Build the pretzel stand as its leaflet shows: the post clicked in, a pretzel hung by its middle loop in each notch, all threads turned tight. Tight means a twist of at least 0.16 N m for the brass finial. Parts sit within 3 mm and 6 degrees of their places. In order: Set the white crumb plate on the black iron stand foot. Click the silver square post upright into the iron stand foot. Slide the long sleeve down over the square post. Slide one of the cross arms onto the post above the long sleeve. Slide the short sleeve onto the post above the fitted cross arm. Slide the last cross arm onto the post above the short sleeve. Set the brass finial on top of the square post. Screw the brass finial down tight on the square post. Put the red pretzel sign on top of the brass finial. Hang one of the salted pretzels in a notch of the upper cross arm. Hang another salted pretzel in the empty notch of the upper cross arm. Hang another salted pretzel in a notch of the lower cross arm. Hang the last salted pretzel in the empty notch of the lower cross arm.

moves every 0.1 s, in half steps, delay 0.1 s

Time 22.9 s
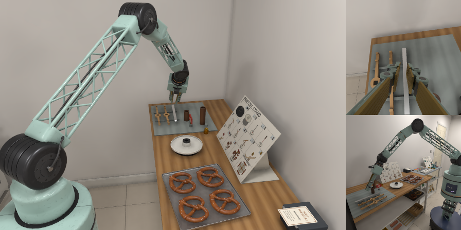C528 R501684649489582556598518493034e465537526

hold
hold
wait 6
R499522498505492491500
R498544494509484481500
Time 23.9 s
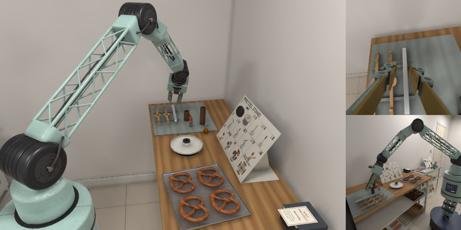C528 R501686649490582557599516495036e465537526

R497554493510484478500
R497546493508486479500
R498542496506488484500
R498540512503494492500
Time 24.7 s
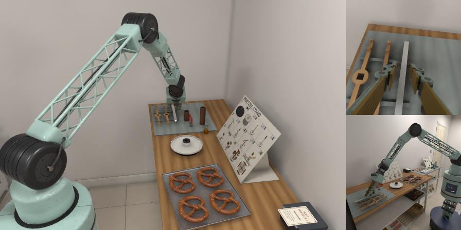C528 R500704652495579561600501508036e466549533

R498518516
R501510508
hold
hold
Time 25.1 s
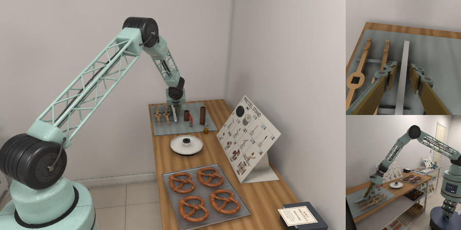C528 R500706655495579561600500508036e466552534

R500500500500500500464
hold
hold
hold
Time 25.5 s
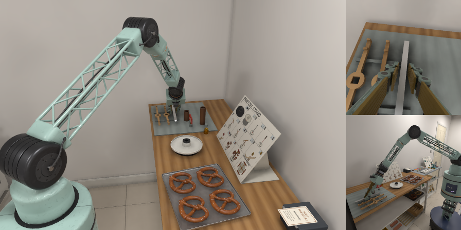C528 R500706655495579561600500508016e466552534

hold
hold
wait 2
R500482500
R500464500
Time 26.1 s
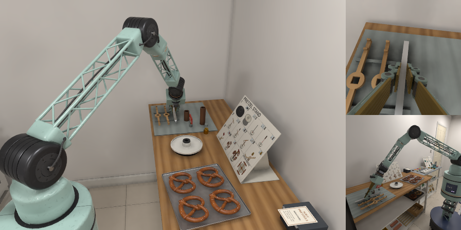C528 R500706655495579561600500508015e466551534

R499448498499502503500
R498444496496506506500
R501440491492512512500
R504440483491518519500
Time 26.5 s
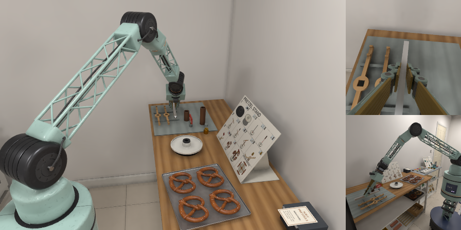C528 R500695654495579561600503504015e464543530

R506444473490522522500
R507448465489524524500
R509452459487524525500
R509460455487524525500
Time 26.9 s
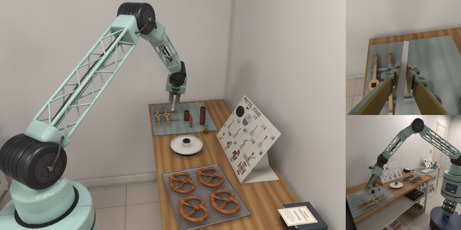C528 R501683648492582556597519486015e464534524

R508466453488524527500
R509472450488524527500
R511476450487524525500
R508476449487524525500
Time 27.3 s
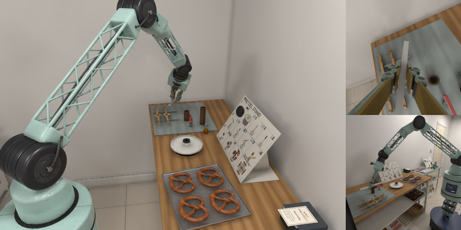C528 R503676638486585552587535466015e466527518

R508480449487524525500
R509484450488524527500
R509484450488524527500
R511486450488524527500
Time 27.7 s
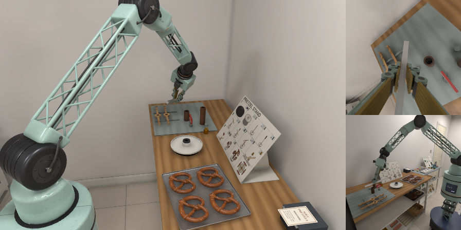C528 R505672627480585548571546447015e470523512

R511488450488524527500
R509490450487524525500
R508490449487524525500
R509490450488524527500
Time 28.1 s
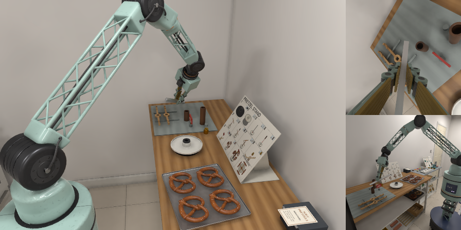C528 R507669616473585545550553431015e474521506

R509492450488524527500
R509494450488522527500
R509494450488524527500
R511496450488524527500
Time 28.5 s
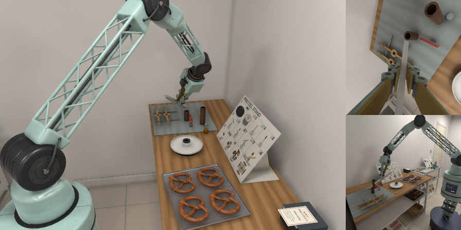C528 R509667605466583544526554420015e479520501

R511498450489524524500
R509498450489524524500
R508498449488524527500
R510498448488522527500
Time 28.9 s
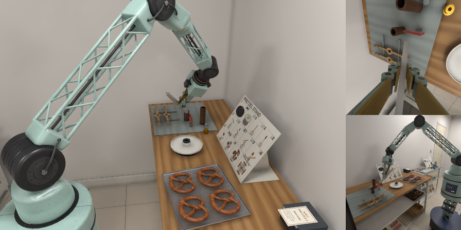C528 R511667594459579545499549413015e485519495

R510500448490522526500
R510500448489524524500
R509502446487524525500
R512502447487522525500
